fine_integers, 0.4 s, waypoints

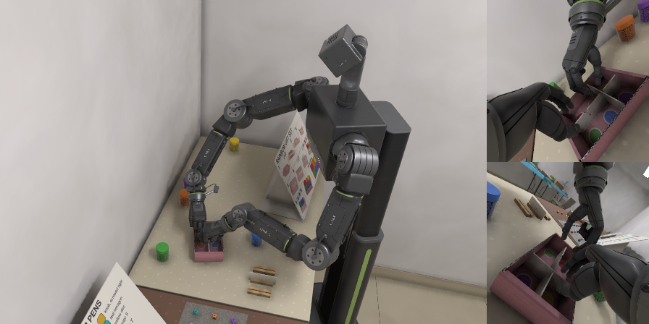R 499 -39 48, 0 21 -98, 1 98 21, 18, tips 13 24 104, 20 55 106, 5 54 105, -9 35 50, -18 33 45. L 473 37 73, 8 -3 -100, -96 27 -8, 27, tips 13 -20 104, 20 -60 106, 5 -59 105, -8 -34 55, -18 -33 50. Base. Camera 620 1260 1335, -16 -79 -59, -99 15 6
49884,-3908,4768,-148,-31199,-3271,1798,1278,2390,10432,2007,5471,10562,489,5426,10511,-856,3452,5007,-1827,3336,4499,47268,3722,7318,-18709,24716,-1145,2730,1297,-1958,10419,2016,-5960,10552,538,-5936,10531,-806,-3404,5517,-1765,-3288,4973,0,0,0

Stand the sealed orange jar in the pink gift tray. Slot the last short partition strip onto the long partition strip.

50701,-7436,8914,-2360,-31246,-2683,4276,1281,941,10430,2009,6884,10565,487,6914,10517,-856,3338,5392,-1811,3235,4938,43454,6748,8124,-14028,27627,-1525,2788,1307,-1962,10417,2014,-5942,10551,536,-5917,10529,-809,-3394,5458,-1791,-3333,4916,-18,-5,-2
